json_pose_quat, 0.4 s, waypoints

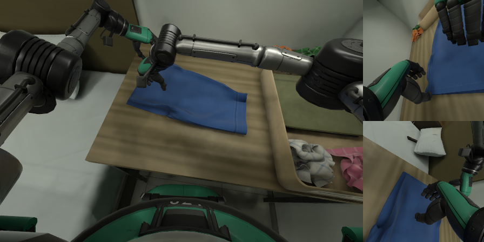R 515 117 857, 14 -15 -98, 49 87 -6, 52, tips 15 14 125, 21 80 126, 4 80 125, -13 81 122, -28 83 109. L 698 167 848, 19 -12 -97, -12 98 -14, 52, tips 15 -13 124, 21 -80 125, 4 -80 125, -13 -81 122, -28 -83 109. Base. Head 2 52. Camera 138 3 1253, 49 3 -87, 4 -100 -1
{"right": {"position": [0.515, 0.117, 0.857], "rotation": [0.088, 0.250, 0.963, -0.055], "gripper": 0.052, "thumb": [0.015, 0.014, 0.125], "index": [0.021, 0.080, 0.126], "middle": [0.004, 0.080, 0.125], "ring": [-0.013, 0.081, 0.122], "little": [-0.028, 0.083, 0.109]}, "left": {"position": [0.698, 0.167, 0.848], "rotation": [0.092, -0.069, 0.991, -0.066], "gripper": 0.052, "thumb": [0.015, -0.013, 0.124], "index": [0.021, -0.080, 0.125], "middle": [0.004, -0.080, 0.125], "ring": [-0.013, -0.081, 0.122], "little": [-0.028, -0.083, 0.109]}, "base": [0.000, 0.000, 0.000], "head": [0.041, 0.904]}

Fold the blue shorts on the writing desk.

{"right": {"position": [0.502, 0.204, 0.830], "rotation": [0.093, 0.122, 0.986, -0.071], "gripper": 0.053, "thumb": [0.015, 0.013, 0.125], "middle": [0.004, 0.081, 0.125]}, "left": {"position": [0.672, 0.170, 0.829], "rotation": [0.099, 0.005, 0.993, -0.060], "gripper": 0.054, "index": [0.021, -0.081, 0.125], "middle": [0.004, -0.081, 0.125]}}
